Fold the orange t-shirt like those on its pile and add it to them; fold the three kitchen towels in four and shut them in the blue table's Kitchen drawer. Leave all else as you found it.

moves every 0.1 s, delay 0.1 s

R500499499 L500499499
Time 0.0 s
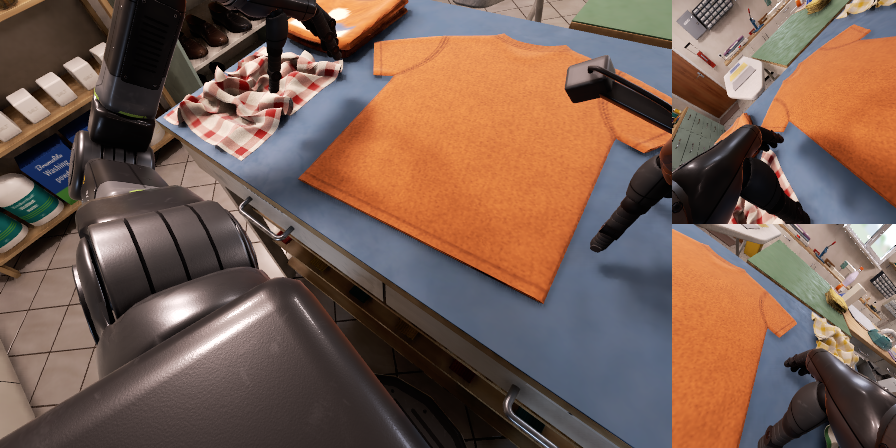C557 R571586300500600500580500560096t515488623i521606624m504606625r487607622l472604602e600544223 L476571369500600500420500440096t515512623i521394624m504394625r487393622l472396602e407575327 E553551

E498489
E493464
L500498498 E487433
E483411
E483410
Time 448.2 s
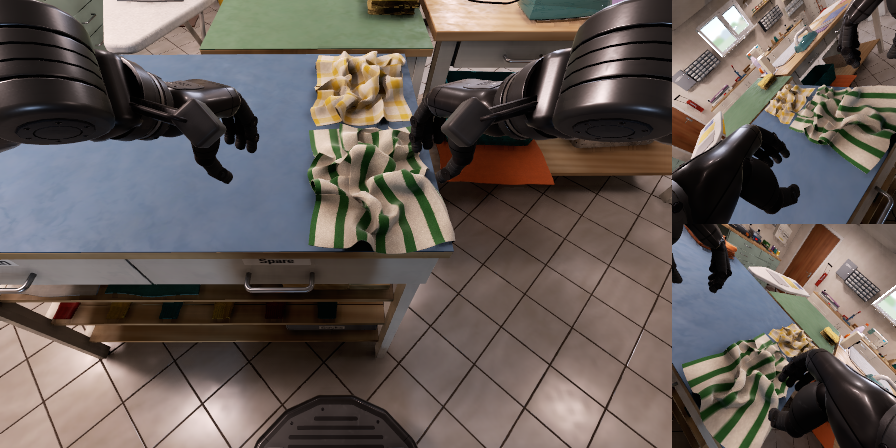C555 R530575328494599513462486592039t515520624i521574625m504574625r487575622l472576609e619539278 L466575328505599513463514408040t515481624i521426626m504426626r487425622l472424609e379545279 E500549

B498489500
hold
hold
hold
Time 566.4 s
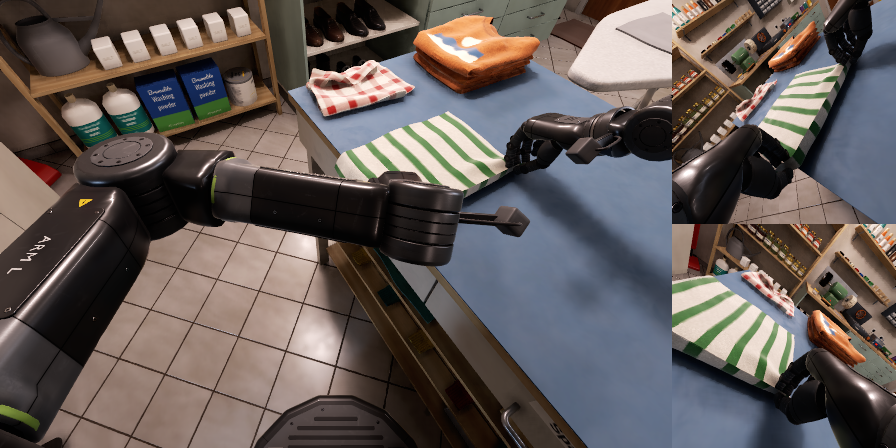C555 R583606356494599513460486591002t516540623i521556625m504557624r487556621l472558609e630558258 L524607325501599514494514401001t516459623i521442626m504443625r488445622l472443609e444568309 E500549

R501498494t498489502i500508501m499507501r500509500l500506500 L499498493t499511501i500496499l500493500
R500498495t499491501i500507501m499506501r500507500l501507500 L499498494t500509500i500493499m500494500r500492500l501493500
R500498495t500495500m500504500 L499498495t500504500i500496500m500497500r500496500l501496500e502496501
R500498496t500494500i500506500m500505500r500506500l500508500 L499498496t500506500i500493501m500493500r500493500l500493500
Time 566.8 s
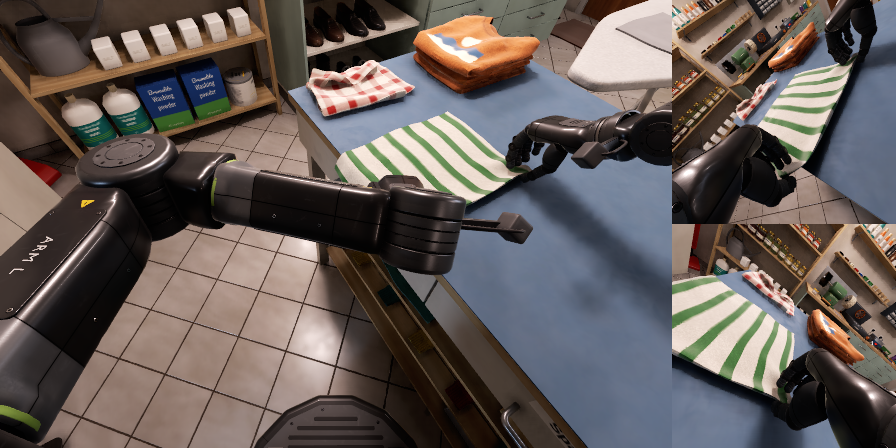C555 R584606355494599513460486591022t515528625i521565626m504565625r487565621l473567610e631558257 L524606323501599514494514401020t515471624i521435625m504436625r488435622l473433609e444568309 E500549

R500493496t500497500i500503500m500503500r500503500l500504500 L499494496i500496500m500496500r500496500
R500486496t500497500i500503500m500503500r500504500l500504500 L499487496t500504500i500496500m500495500r500496500l500496500e504490501
R500476497t500498500i500502500m500502500 L499476496t500503500r500498500l500498500e504475503
R500467497 L499467497e503459504
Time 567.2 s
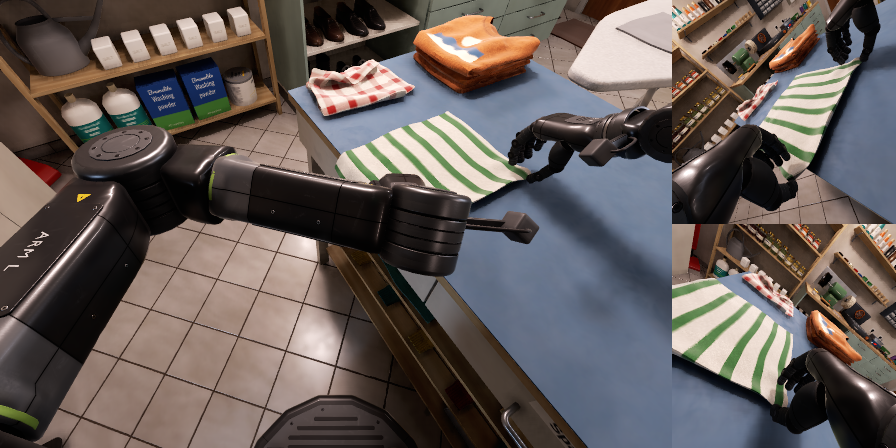C555 R584602354494599513460486591029t515525624i521569626m504569625r487570621l473572610e631557256 L524602322501599514494514401030t515475624i521431625m504430625r488430622l473428609e445563310 E500549

R500464497 L499464497i500499500r500499500l500499500e502453503
R500466498m500501500 L499466498l500499500e501456501
R498474498501501500500 L498474498501501500500e500464499
R496481498503502501500 L495481499504502500500e496474499
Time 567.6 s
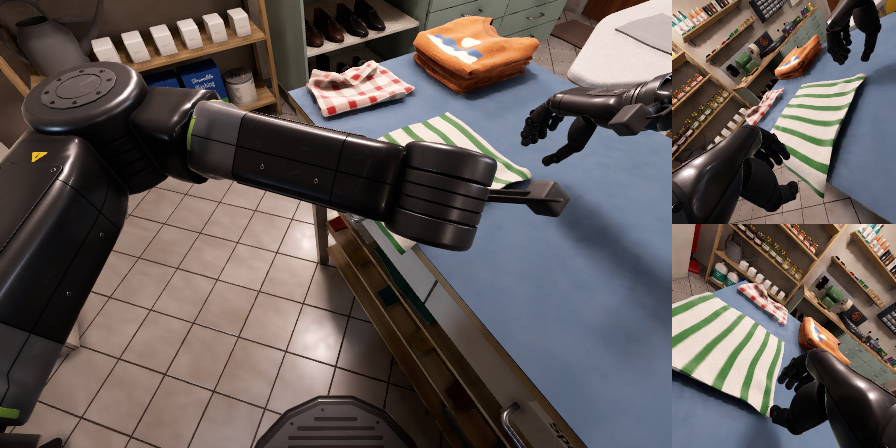C555 R584590353494599514461485591031t514524625i521570626m504570625r487571621l473572610e631554256 L524590321501599514494514401032t515476624i521430625m504430625r487429622l472427609e445546311 E500549

R493487497505502502500 L492487500506503499500e492479498
R490490497506502502500 L489490502506503499500e488482498
R486489496506502502500 L485490504506503499500e483486498
R482491496506502502500 L481492505506503499500e480493498
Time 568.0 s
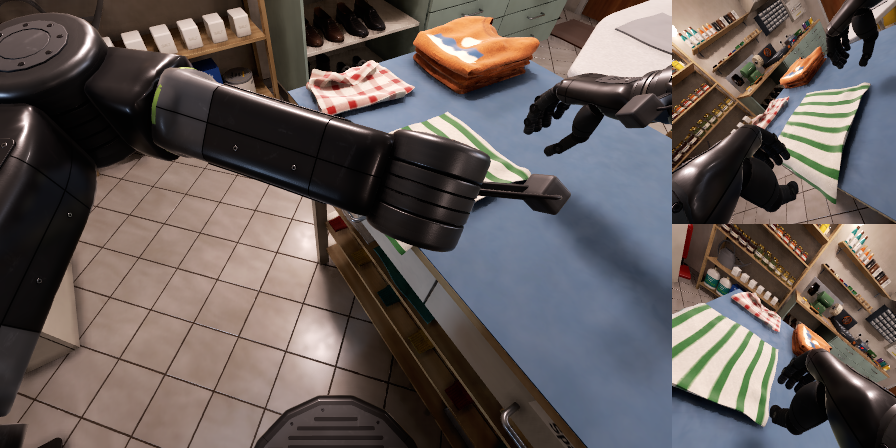C555 R581586353492598521464478591031t514524625i521570626m504570626r487571621l473572610e632554254 L520585322503598522490522403032t515477624i521430625m504430625r487429622l472427609e440539310 E500549

R478491496506502502500 L478491508506503499500e473496498
R473492495506503502500 L475492509506503499500e471495496
R469493494506503502500 L471493511507503499500
R466493494506502502500 L468494511507503499500
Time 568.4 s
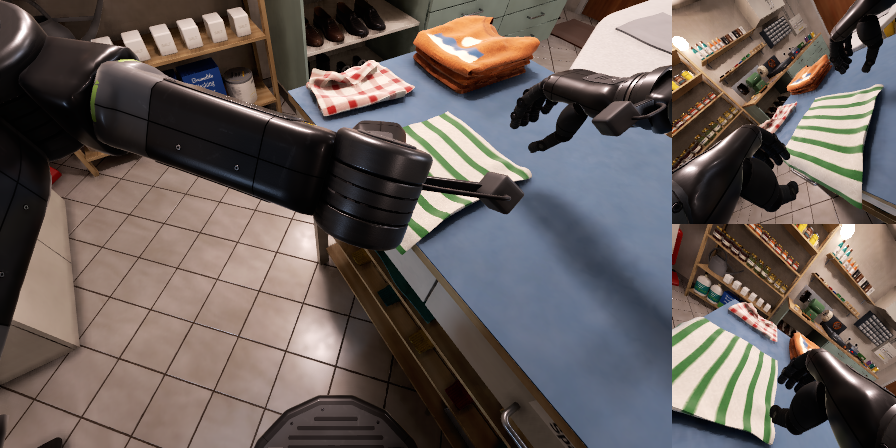C555 R572583351491595529468470590031t514524625i521570626m504570626r487571621l473572610e632554254 L511583326505595530486530406032t515477624i521430625m504430625r487429622l472427609e428537309 E500549

R464494494506502502500 L465494513506503499500
R461494493506502502500 L462494515506503499500
R457495493506502502500 L459495517506503499500
R454495493506502502500e489505526 L456496517506503499500
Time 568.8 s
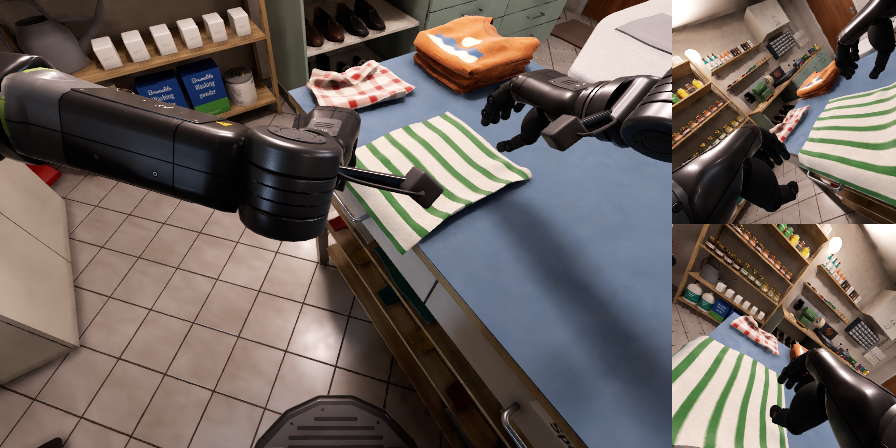C555 R557581350489592537471462588031t514524625i521570626m504570626r487571621l473572610e630556260 L497581333508592538483538409032t515477624i521430625m504430625r487429622l472427609e411539303 E500549

R451496493506503502500e483506533 L454497519506504499500
R450497493506503502500e480508536 L452497520506504498500
R447498493506502502500 L449498521507503498500
R445499493506502502500 L447499522507503499500
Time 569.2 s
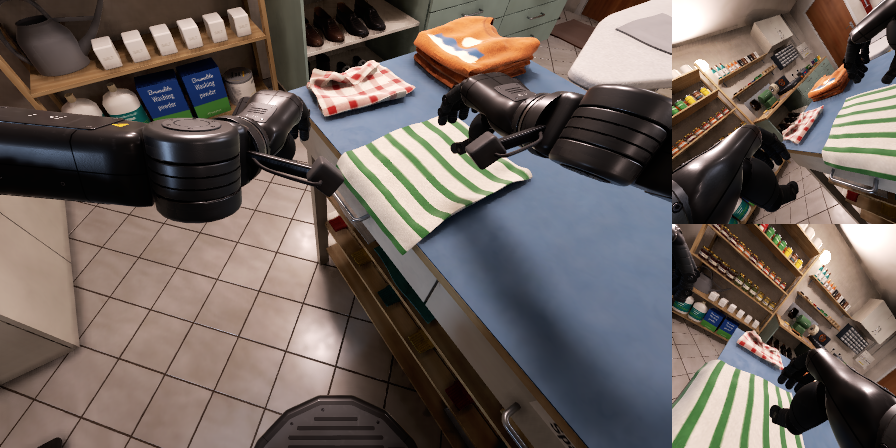C555 R538580347488589544476454585031t514524625i521570626m504570626r487571621l473572610e622559274 L480580341511589545479546414032t515477624i521430625m504430625r487429622l472427609e389543291 E500549

R454498494505502502500 L457499518505502499500
R475498496 L476498510
L494499502501500500500
hold
